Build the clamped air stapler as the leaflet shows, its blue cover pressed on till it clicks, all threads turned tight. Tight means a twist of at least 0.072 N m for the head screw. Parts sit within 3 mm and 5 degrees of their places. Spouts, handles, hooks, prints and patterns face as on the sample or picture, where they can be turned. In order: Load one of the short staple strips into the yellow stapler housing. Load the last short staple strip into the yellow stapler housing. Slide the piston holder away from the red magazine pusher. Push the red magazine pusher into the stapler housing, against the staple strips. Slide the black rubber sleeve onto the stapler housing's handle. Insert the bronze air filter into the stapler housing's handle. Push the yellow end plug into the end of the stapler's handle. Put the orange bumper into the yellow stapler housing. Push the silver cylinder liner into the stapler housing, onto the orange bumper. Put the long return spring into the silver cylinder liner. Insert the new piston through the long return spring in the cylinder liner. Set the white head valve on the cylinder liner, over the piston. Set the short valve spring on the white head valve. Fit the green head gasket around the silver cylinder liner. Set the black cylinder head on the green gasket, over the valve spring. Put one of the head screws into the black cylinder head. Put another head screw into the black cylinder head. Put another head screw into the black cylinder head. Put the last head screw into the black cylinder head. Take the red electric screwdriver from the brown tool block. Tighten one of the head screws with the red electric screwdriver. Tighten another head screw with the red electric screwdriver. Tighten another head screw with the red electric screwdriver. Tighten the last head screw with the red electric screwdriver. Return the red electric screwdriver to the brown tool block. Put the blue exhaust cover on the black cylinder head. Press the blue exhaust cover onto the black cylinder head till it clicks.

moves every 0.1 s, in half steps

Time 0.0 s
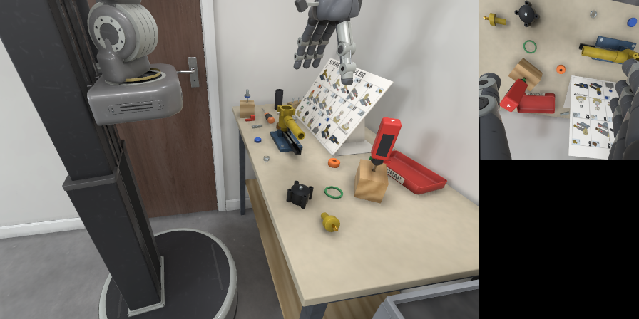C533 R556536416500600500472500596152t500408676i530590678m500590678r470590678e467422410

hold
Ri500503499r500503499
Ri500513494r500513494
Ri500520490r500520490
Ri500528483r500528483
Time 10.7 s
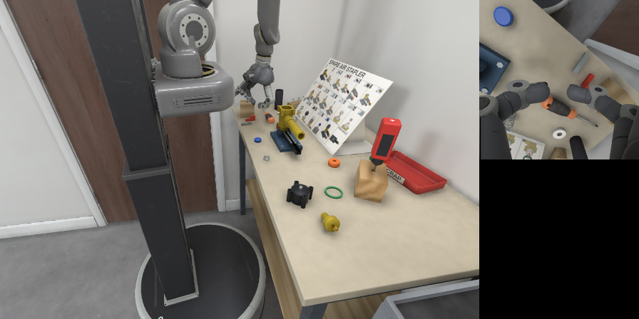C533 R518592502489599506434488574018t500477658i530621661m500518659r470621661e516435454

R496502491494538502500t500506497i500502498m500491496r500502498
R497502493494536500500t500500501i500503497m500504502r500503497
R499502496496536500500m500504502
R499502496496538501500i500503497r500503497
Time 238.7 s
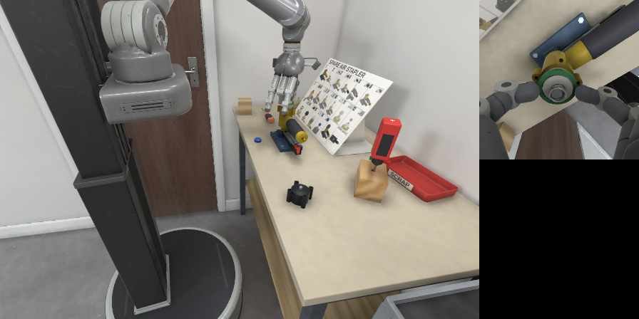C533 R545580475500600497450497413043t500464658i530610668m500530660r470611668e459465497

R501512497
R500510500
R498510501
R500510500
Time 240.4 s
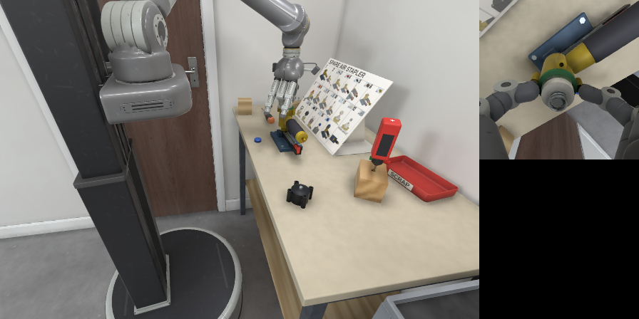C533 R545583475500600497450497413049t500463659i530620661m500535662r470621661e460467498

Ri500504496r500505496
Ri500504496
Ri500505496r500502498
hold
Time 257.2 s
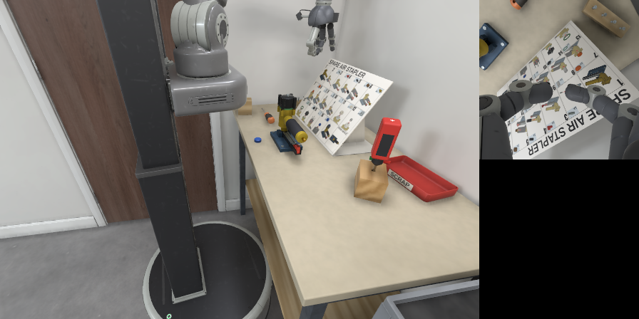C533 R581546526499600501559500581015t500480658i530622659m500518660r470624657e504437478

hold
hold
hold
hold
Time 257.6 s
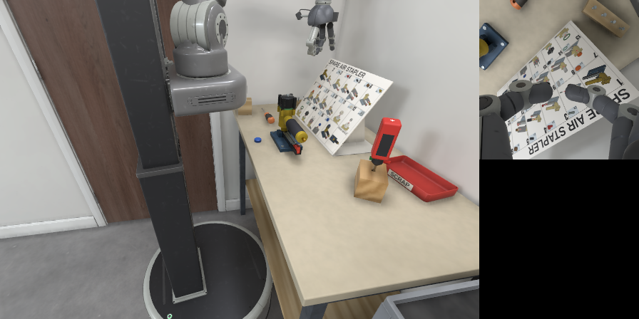C533 R580546526499600501559500581015t500480658i530622659m500518660r470624657e504437478

hold
hold
hold
R500504504500494500500
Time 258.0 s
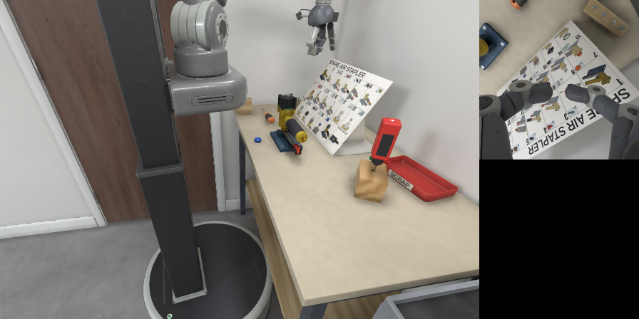C533 R580546526499600501559500581015t500480658i530622659m500518660r470624657e504437478

R495508509500486500500
R493514514499478498500
R491518516499472498500
R490520519499468498500
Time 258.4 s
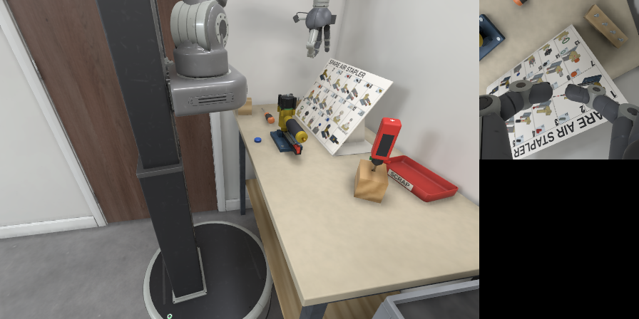C533 R579548529500600500548500588015t500480658i530622659m500518660r470624657e504438479

R491520521499466498500
R492522523499466498500
R490522523500464500500
R490522523500464500500
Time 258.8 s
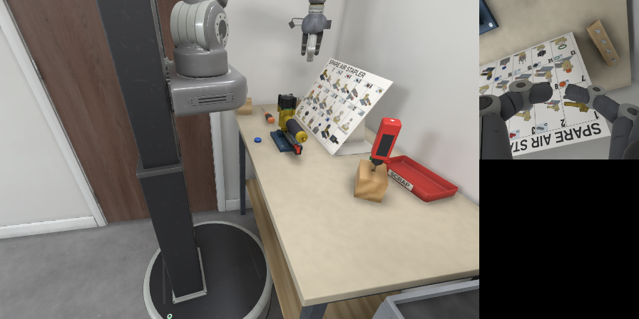C533 R576553534500600500520500598015t500480658i530622659m500518660r470624657e506439481

R492522523499464498500
R492522523499466498500
R490522523499466498500
R490524523499464498500
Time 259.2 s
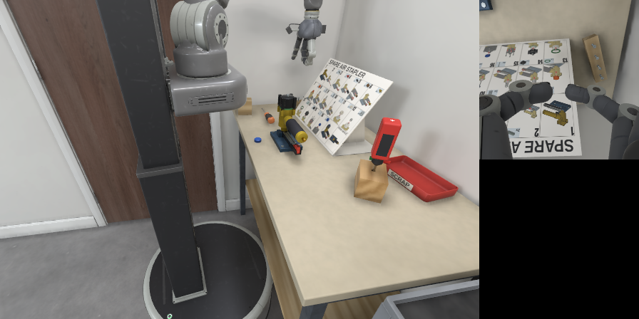C533 R575558539502600499493501600015t500480658i530622659m500518660r470624657e508442483

R493524525500464500500
R494524524500466500500e507518517
R494524524500466500500
R493526526497464499500
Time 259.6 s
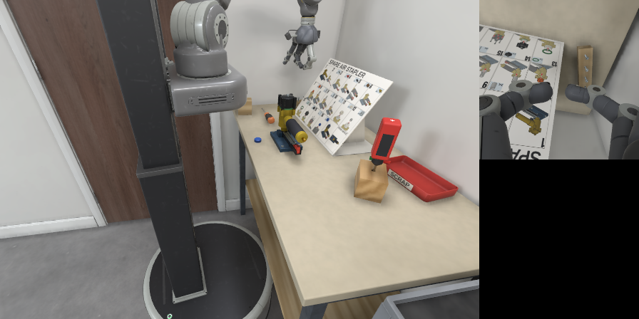C533 R573564544502600499466502594015t500480658i530622659m500518660r470624657e510446486

R498526527499464498500
R498528527500464500500
R498526527500466500500
R498530527500466500500
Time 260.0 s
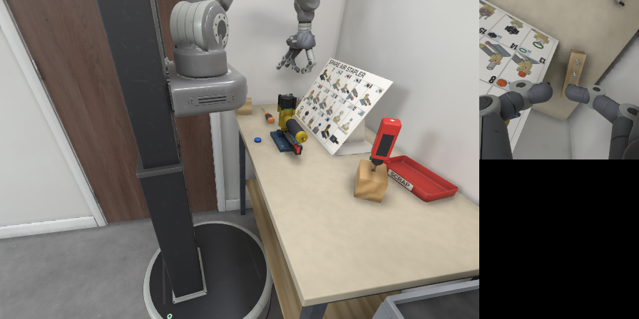C533 R572570551503600498442503581015t500480658i530622659m500518660r470624657e513450489

R501532530500464500500
R506534530501464502500
R508534531501464502500
R511538532501466502500
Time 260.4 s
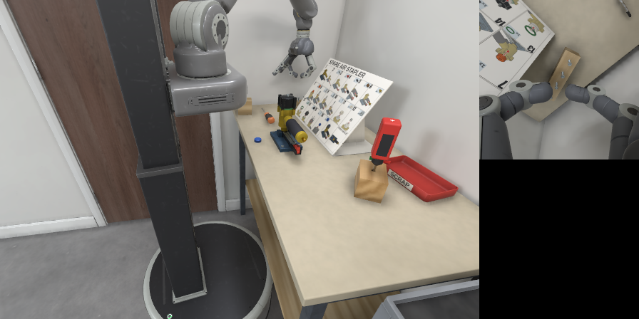C533 R573577557502600498422502562015t500480658i530622659m500518660r470624657e518458493

R513540533501466502500
R516540530501468502500
R519536525503474501500
R514528520503482501500
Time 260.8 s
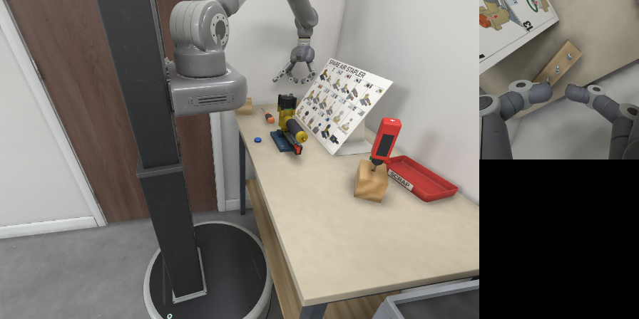C533 R576586564501600499409501542015t500480658i530622659m500518660r470624657e524468496

R510518513503488501500
R507510506
R503502501
hold
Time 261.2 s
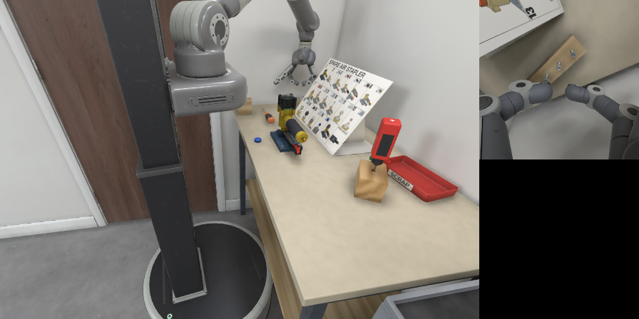C533 R578589566500600500407500537015t500480658i530622659m500518660r470624657e526471497

hold
hold
R499518498500498500500
R499536498
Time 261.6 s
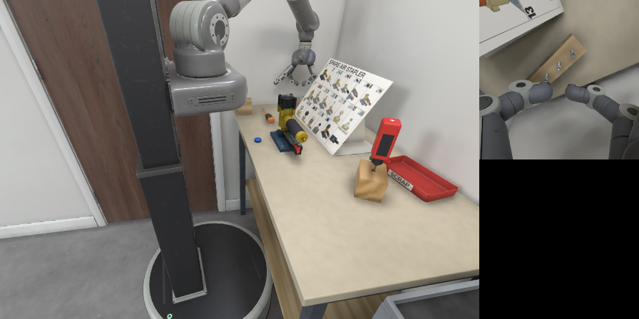C533 R578590566500600500407500536015t500480658i530622659m500518660r470624657e526472497

R499550498
R499550498e501526514
R497542499
R498530501
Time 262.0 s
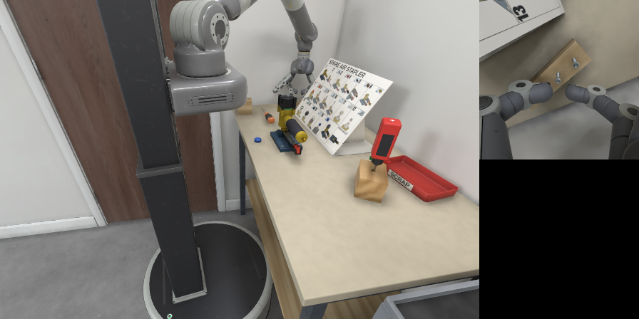C533 R577600566500600500407500536015t500480658i530622659m500518660r470624657e527478500

R501524497
R502520499
R500512500
hold
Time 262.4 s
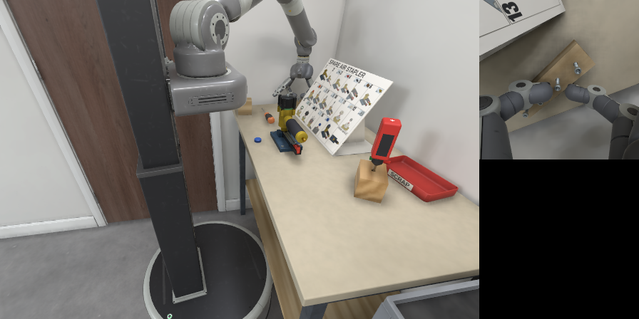C533 R578605566500600500407500536015t500480658i530622659m500518660r470624657e528480501

hold
hold
hold
Rt500505500i500503498m500495500
hold
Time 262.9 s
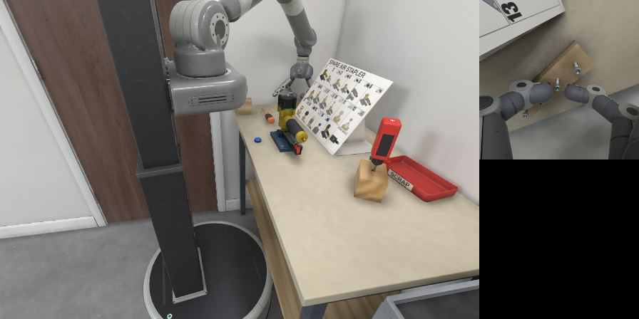C533 R577605566500600500407500536011t500482658i530623658m500516660r470624657e528480501

Rt500505500m500495500
Rt500504500m500495500
Rt500504500m500495500
Rt500504500m500495500
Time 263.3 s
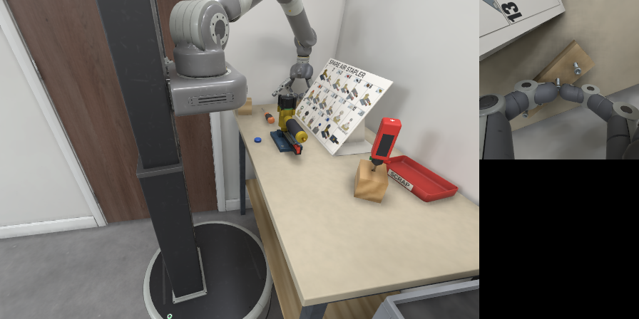C533 R577605566500600500407500536002t500486659i530624657m500511661r470624657e528480501

Rt500500499m500499499
Rt500501498i500498502m500496497r500499501
Rt500503497i500493506m500493495r500494505
Rt500505496i500493506m500492495r500493506
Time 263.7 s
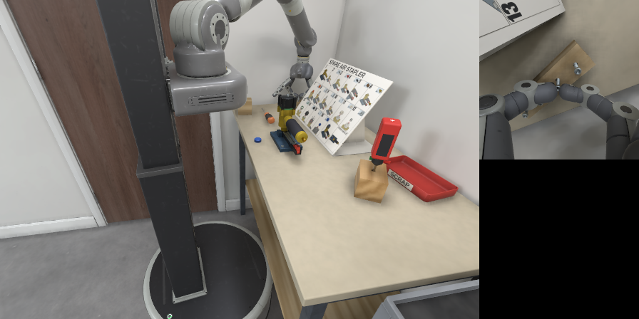C533 R577605566500600500407500536002t500485658i530622659m500510660r470623658e528480501

Rt500505497i500492506r500492506
R500498500i500492506r500492506
R500488500i500492506r500492506
R500478500i500492505r500492505
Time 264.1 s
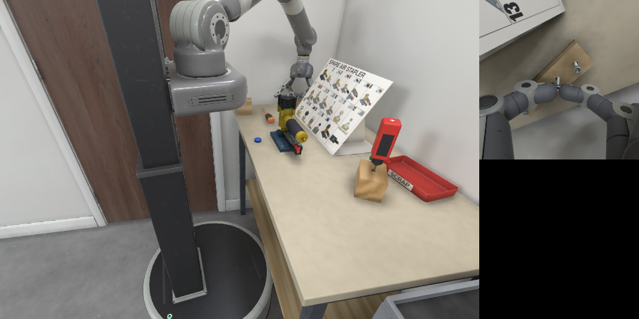C533 R578603566500600500407500536002t500485658i530612667m500510660r470612667e528480500

R500472500i500492505r500492505
R500472500i500492505r500492505
R500472500i500492505r500492505
R499472498i500492504r500492504
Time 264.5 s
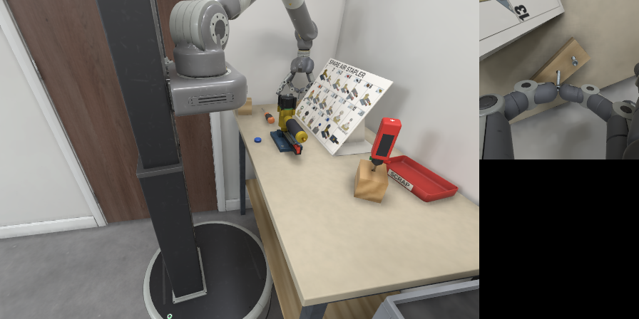C533 R577597566500600500407500536002t500485658i530602673m500510660r470602673e527476499

R499464498500502500500r500493504
R496454495500504500500
R486438480497514499500i500496501r500496502
R474426463497526497500
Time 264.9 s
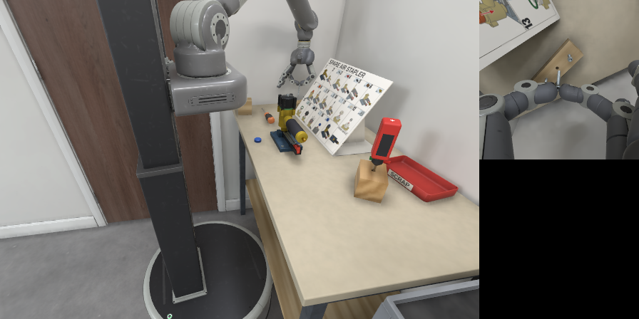C533 R575586563501600499410501543002t500485658i530595676m500510660r470596676e524468497

R468424442497532497500
R467430427497534499500
R469438416498534501500e453418452
R468446409498534501500
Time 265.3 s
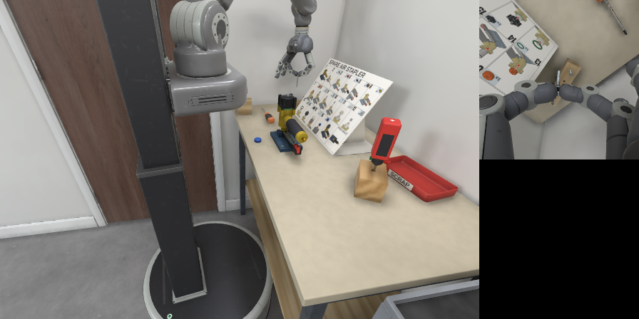C533 R568571546502600499424502564002t500485658i530594676m500510660r470595677e514449487

R467452406498532501500
R470456404498532501500
R472460402498532501500
R471462400498530501500
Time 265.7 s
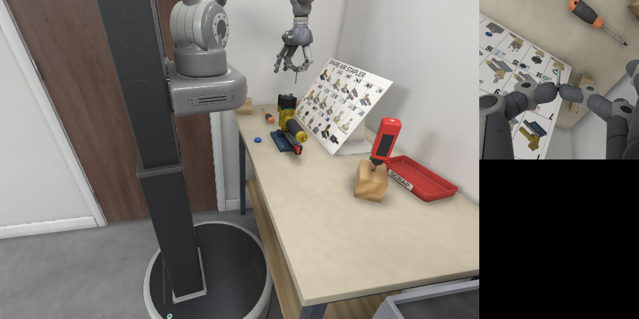C533 R562561525502600498441502581002t500485658i530594676m500510660r470595677e505434473

R471464400501532502500
R471468400501534502500
R472472397499534503500
R472476397499534503500
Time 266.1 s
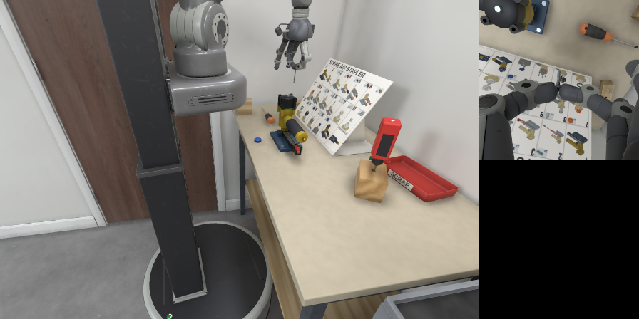C533 R555555503501600500464501593002t500485658i530594676m500510660r470595677e497424456

R474484403499538503500
R475492411498538501500
R481502430498534501500
R486510449499528503500
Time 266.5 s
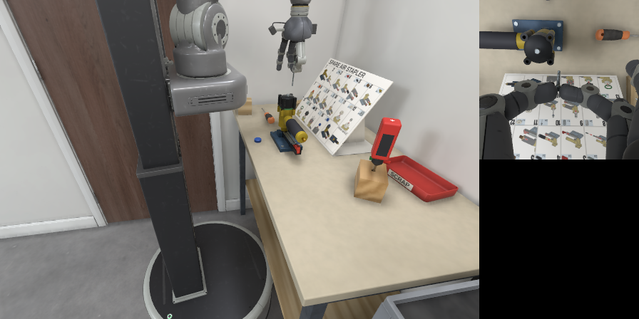C533 R550554485500600500490500599002t500485658i530594676m500510660r470595677e491419443

R494520470499518503500
R499526486498510501500
R499518496
R500506500
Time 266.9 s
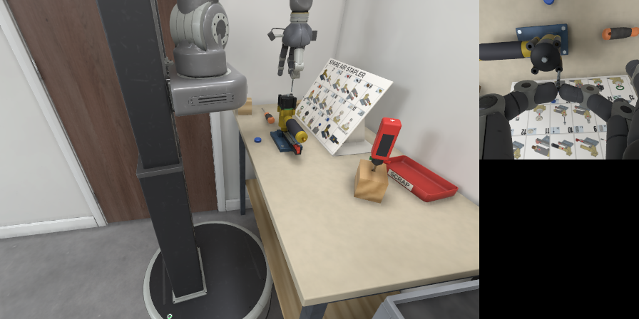C533 R550558483500600499497501600002t500485658i530594676m500510660r470595677e492419443

hold
hold
R501504502
R499508503498500501500
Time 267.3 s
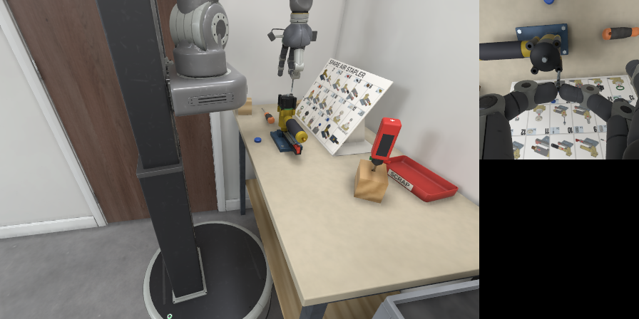C533 R550558483500600499497501600002t500485658i530594676m500510660r470595677e492419444

R498510501496500501500
R500510500
R500512500
R500514500
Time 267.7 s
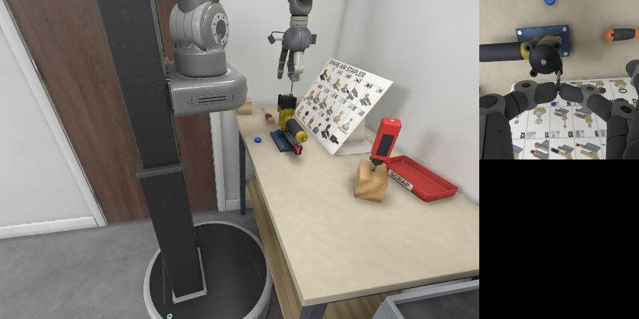C533 R550561483499600497497502600002t500485658i530594676m500510660r470595677e493420447

R500522500e506508521
R500530500
R500536500
R500536500
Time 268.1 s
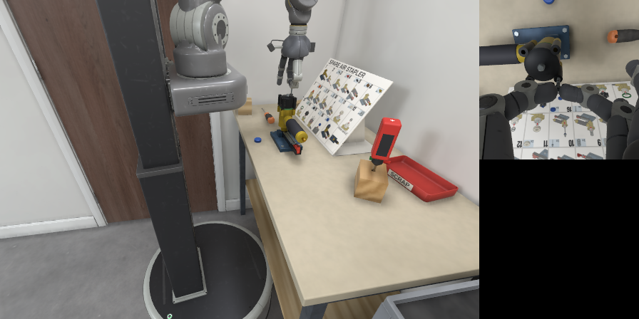C533 R550568483499600497496503600002t500485658i530594676m500510660r470595677e496422452

R499528498
R499518498
R500508500
hold
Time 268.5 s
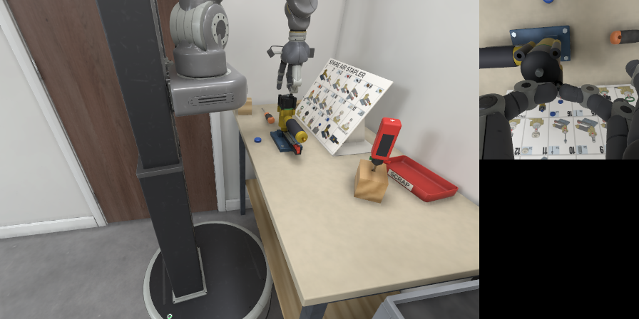C533 R550571483499600497497502600002t500485658i530594676m500510660r470595677e498424455

R500500500
hold
Rt500504498m500494497
Rt500501499m500498499
Rt500499500m500501500
Rt500498500m500502500
Rt500496500m500504500
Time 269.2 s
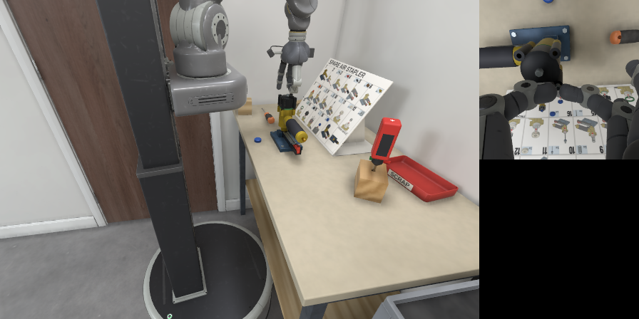C533 R550571483499600498496502600003t500485658i530594676m500511660r470595677e498424455

Rt500496500i500507497m500506500r500507497
Ri500515492r500517491
Ri500522488r500519489
Ri500517489r500516490
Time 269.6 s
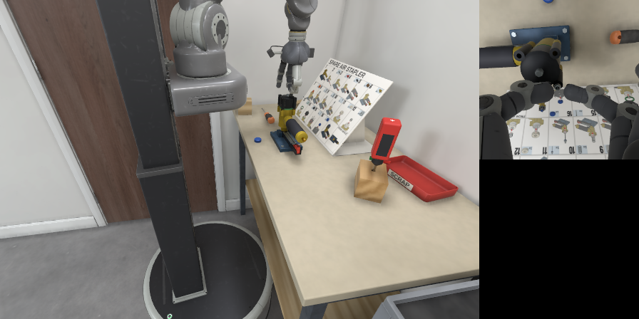C533 R550571483499600498496502600012t500481658i530608669m500516660r470609669e498424455

Ri500513491r500513491
Ri500509492r500510491
Ri500507494r500507494
hold
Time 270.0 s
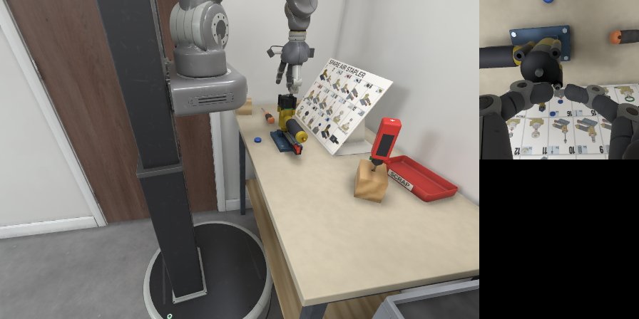C533 R550571483499600498496502600012t500481658i530622659m500517660r470620661e498424455

R500498500i500503498r500505496
R500486500
R500470500
R500460500r500502498
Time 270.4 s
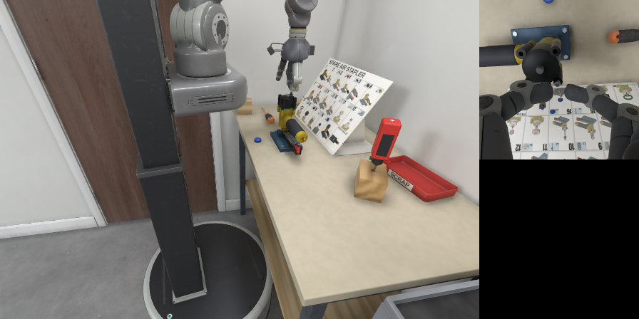C533 R550569483499600498496502600013t500481658i530625656m500517660r470623658e496422452

R500456500t500499500m500501500
R501446504500496500500
R503440507500490500500
R506462521499480503500
